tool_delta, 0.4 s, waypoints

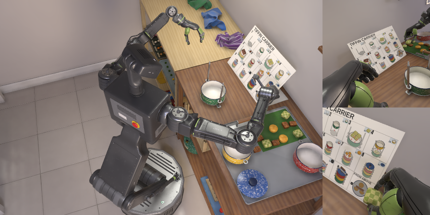R 524 1321 1071, -15 93 34, 87 -4 49, 21, tips 15 22 124, 15 71 125, 6 45 64, -10 41 58, -22 41 53. L 158 1219 1416, 18 89 -42, -98 19 -2, 60, tips 15 -9 125, 21 -85 125, 4 -84 125, -12 -85 122, -27 -87 109. Base. Camera 2286, -3 80 60, 100 4 0

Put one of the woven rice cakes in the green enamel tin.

R635459510497499507485t501507499i501493499m500500500r500500500l500500500 L500500500t500500500i500500500m500500500r500500500l500500500 B500500500
